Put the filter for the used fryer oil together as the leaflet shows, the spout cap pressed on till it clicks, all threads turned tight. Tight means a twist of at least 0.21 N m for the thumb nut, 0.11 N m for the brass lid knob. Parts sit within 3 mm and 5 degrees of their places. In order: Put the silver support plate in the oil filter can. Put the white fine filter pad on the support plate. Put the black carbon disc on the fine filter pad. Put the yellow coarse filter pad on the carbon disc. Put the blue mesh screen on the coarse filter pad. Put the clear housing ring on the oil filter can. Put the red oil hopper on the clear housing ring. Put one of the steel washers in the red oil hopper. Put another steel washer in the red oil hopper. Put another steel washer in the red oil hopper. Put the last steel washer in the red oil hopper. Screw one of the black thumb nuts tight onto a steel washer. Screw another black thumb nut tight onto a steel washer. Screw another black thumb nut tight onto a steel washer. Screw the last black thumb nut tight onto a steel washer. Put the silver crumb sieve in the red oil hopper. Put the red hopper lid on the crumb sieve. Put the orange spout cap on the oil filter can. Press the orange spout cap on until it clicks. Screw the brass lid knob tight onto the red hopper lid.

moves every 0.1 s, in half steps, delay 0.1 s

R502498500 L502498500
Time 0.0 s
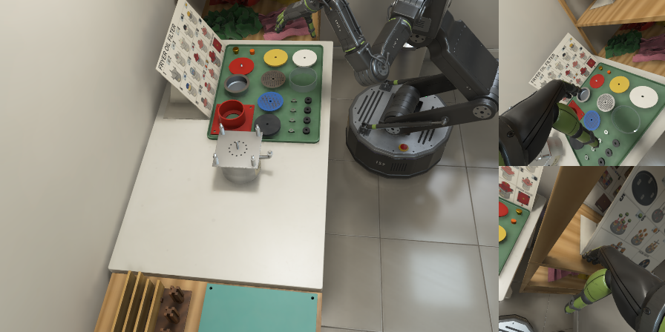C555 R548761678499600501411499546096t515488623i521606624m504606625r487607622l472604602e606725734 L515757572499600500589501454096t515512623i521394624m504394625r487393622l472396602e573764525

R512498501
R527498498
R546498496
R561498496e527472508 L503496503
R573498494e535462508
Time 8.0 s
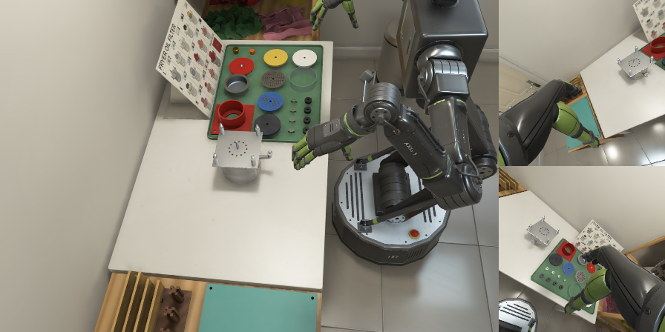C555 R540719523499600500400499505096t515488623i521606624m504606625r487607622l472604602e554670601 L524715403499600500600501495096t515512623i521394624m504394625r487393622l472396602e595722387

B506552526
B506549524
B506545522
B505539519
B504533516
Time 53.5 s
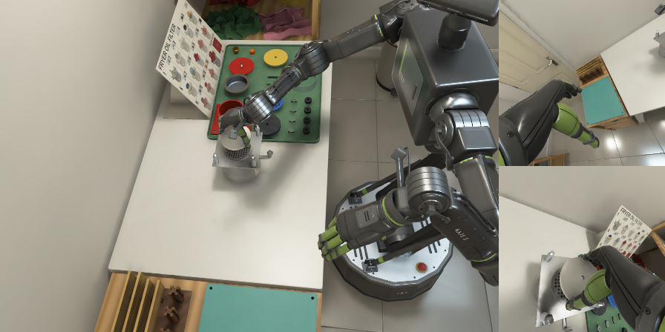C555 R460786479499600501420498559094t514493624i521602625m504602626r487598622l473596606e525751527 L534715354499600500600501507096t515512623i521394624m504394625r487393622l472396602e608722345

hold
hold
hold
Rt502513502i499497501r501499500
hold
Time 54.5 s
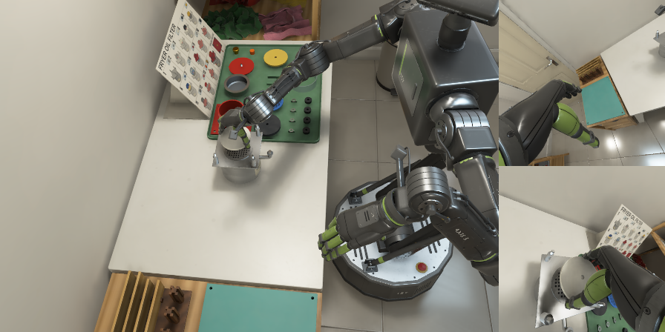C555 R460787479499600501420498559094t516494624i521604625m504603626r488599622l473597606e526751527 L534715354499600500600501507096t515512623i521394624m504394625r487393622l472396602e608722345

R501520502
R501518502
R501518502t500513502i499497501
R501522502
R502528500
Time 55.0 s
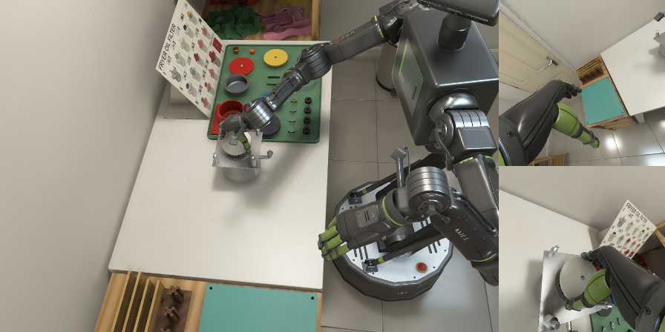C555 R460793479499600501420498559094t515493624i521602625m504602626r488598621l472597606e527754526 L534715354499600500600501507096t515512623i521394624m504394625r487393622l472396602e608722345

R502526500
R501518502t500510502i500497501m500498500
R501506502t500503500i500499500m500499500r500499500l500501500
R501500502t500499500i500501500m500501500r500501500
Rt500497500m500503500r500503500l500503499
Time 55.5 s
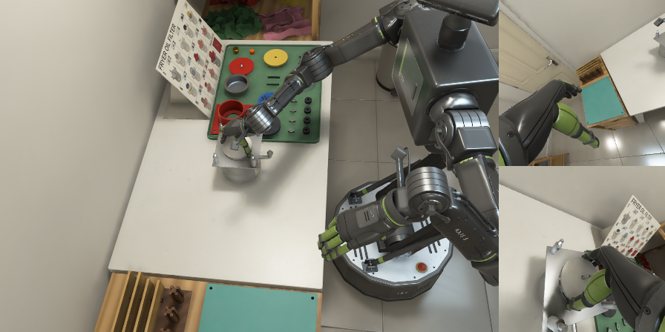C555 R460799479499600501420498559095t515493623i521603625m504602626r488598621l472597606e528756526 L534715354499600500600501507096t515512623i521394624m504394625r487393622l472396602e608722345

Rt500496499i500502499r500506500l500504498
Rt500497500
Rt500497499r500504500l500503498
Rt500497499r500504500l500504498
hold
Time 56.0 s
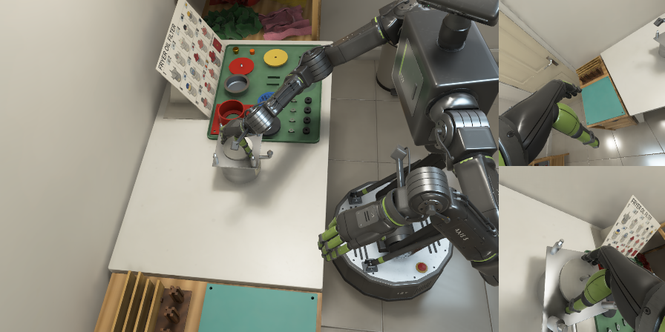C555 R460799479499600501420498559096t515487623i521601626m504605626r487605621l473600604e528756526 L534715354499600500600501507096t515512623i521394624m504394625r487393622l472396602e608722345

Ri500505499
Ri500505498
Ri500504499l500501499
Rt500501501
Rm500501500
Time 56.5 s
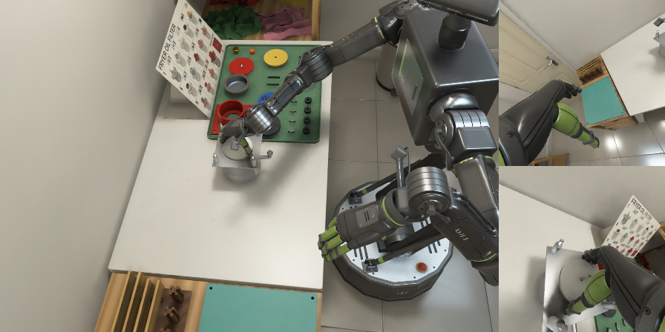C555 R460799479499600501420498559096t515486622i521606624m504605626r487607621l473603603e528756526 L534715354499600500600501507096t515512623i521394624m504394625r487393622l472396602e608722345

Rl499502499
hold
Rt500501500
hold
hold
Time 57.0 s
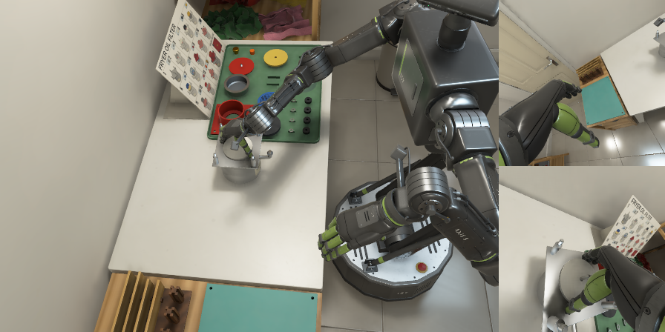C555 R460799479499600501420498559096t515488623i521606624m504606626r487607621l472604602e528756526 L534715354499600500600501507096t515512623i521394624m504394625r487393622l472396602e608722345

hold
hold
hold
hold
hold
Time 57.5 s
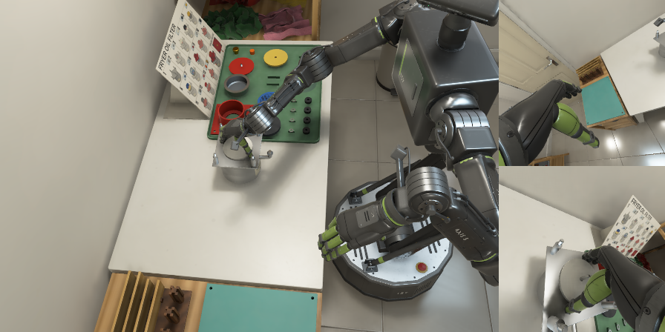C555 R460799479499600501420498559096t515488623i521606624m504606626r487607621l472604602e528756526 L534715354499600500600501507096t515512623i521394624m504394625r487393622l472396602e608722345

hold
hold
hold
R501494502
R501480502
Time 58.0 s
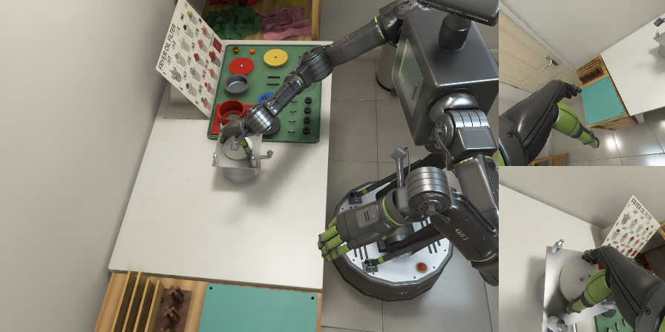C555 R460799479499600501420498559096t515488623i521606624m504606626r487607621l472604602e528756526 L534715354499600500600501507096t515512623i521394624m504394625r487393622l472396602e608722345

R501460502500498500500e488478506
R503436505500492500500
R507424514500486500500
R525446545498470500500
R545480578498454500500
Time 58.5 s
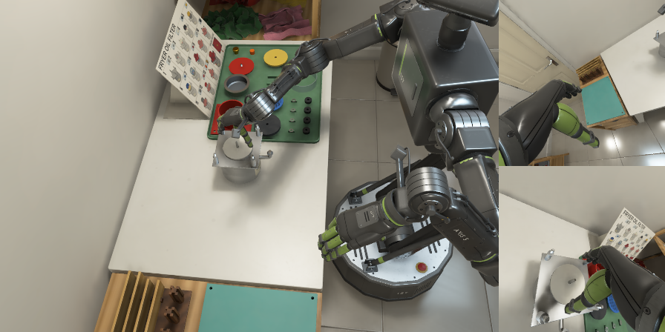C555 R461785481498600501415498552096t515488623i521606624m504606626r487607621l472604602e525751530 L534715354499600500600501507096t515512623i521394624m504394625r487393622l472396602e608722345

R557518599500446500500
R560548604500442500500 L503496505
R560564602500440500500e578516651
R559570598498440500500e588498644
R553574588499442498500
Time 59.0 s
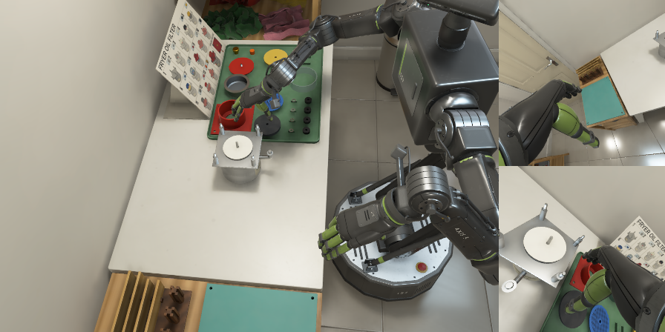C555 R475795508497600500400497502096t515488623i521606624m504606626r487607621l472604602e539758569 L534715354499600500600501507096t515512623i521394624m504394625r487393622l472396602e608722345

R545574578499446498500
R534570559500456500500
R520558537500468500500
R510538519498480500500
R504518507498492500500
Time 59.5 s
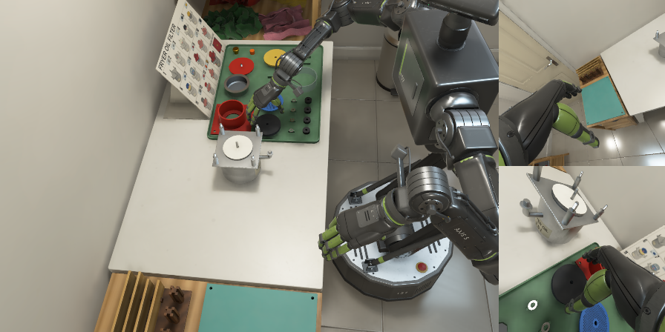C555 R484813523499600500408499461096t515488623i521606624m504606626r487607621l472604602e557755591 L534715354499600500600501507096t515512623i521394624m504394625r487393622l472396602e608722345

R501506502500498500500
hold
hold
R502498500
hold
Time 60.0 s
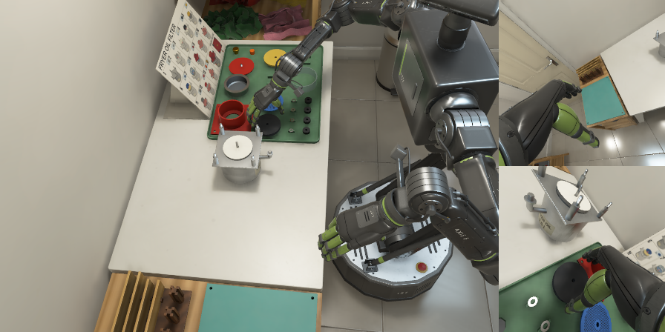C555 R484815524499600499409498459096t515488623i521606624m504606626r487607621l472604602e558755592 L534715354499600500600501507096t515512623i521394624m504394625r487393622l472396602e608722345

hold
hold
hold
hold
hold
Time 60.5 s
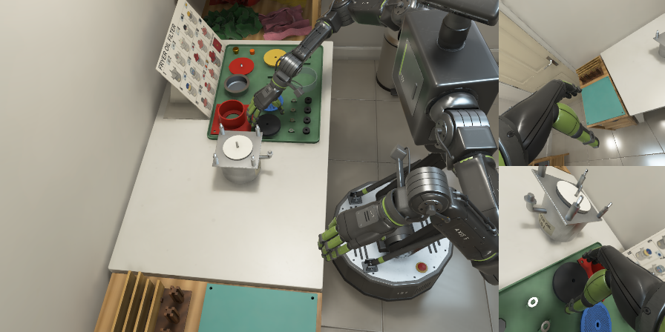C555 R484815523499600499409498459096t515488623i521606624m504606626r487607621l472604602e558755591 L534715354499600500600501507096t515512623i521394624m504394625r487393622l472396602e608722345

hold
hold
hold
hold
hold
